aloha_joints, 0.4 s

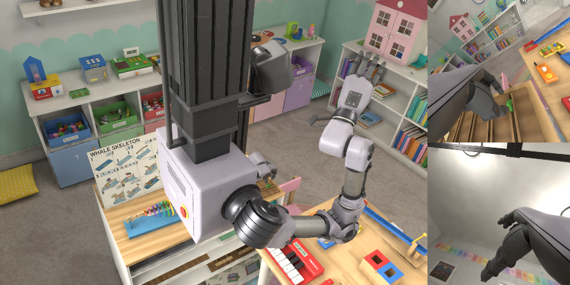R joints 57 6 132 -152 57 -170, 461 -76 909, 87 49 4, -3 -3 100, 96, tips 15 -12 123, 26 105 124, 5 106 125, -16 106 122, -40 102 103. L joints 14 3 65 -9 -42 20, 566 327 67, 4 0 -100, -96 -26 -4, 13, tips 15 -27 125, 22 -66 126, 5 -44 74, -11 -40 66, -27 -37 59. Torso joints 633. Base. Camera -347 -649 1388, 39 67 -64, 87 -49 2
[0.250, 0.061, 1.139, -0.151, -0.725, 0.351, 0.14, 0.015, -0.027, 0.125, 0.022, -0.066, 0.126, 0.005, -0.044, 0.074, -0.011, -0.040, 0.066, -0.027, -0.037, 0.059, 1.001, 0.101, 2.300, -2.650, 1.000, -2.965, 1.00, 0.015, -0.012, 0.123, 0.026, 0.105, 0.124, 0.005, 0.106, 0.125, -0.016, 0.106, 0.122, -0.040, 0.102, 0.103, 0.633, 0.000, 0.000, 0.000]

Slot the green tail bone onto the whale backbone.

[0.251, 0.059, 1.126, -0.155, -0.713, 0.355, 0.14, 0.015, -0.026, 0.125, 0.022, -0.066, 0.126, 0.005, -0.044, 0.074, -0.011, -0.040, 0.066, -0.027, -0.037, 0.059, 1.001, 0.101, 2.300, -2.650, 1.000, -2.965, 1.00, 0.015, -0.012, 0.123, 0.026, 0.105, 0.124, 0.005, 0.106, 0.125, -0.016, 0.106, 0.122, -0.040, 0.102, 0.103, 0.633, 0.000, 0.000, 0.000]
